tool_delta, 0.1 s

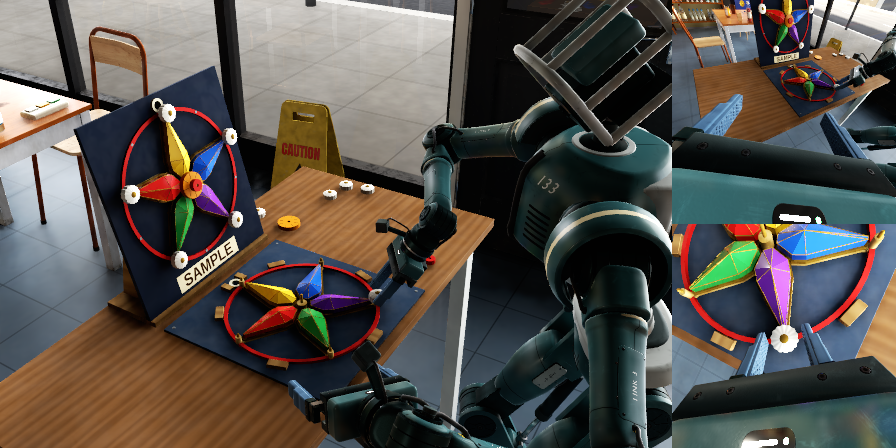R 77 931 1221, -57 82 -4, -7 0 100, 48. L -8 685 703, -42 36 84, 91 13 40, 110. Base. Camera 975, -1 53 85, 100 1 0

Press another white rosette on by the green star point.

R502500497 L500500500 B500500500
